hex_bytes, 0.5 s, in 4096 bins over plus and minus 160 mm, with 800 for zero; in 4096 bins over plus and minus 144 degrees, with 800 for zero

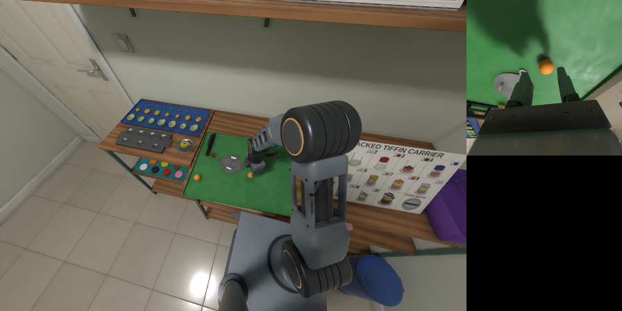R 98 667 380, 0 100 1, 35 1 -94, 44. Base. Head 14 55. Camera 744, 0 82 57, 100 0 0

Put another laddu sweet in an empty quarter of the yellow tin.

8128169A58008008008F7800800800800800
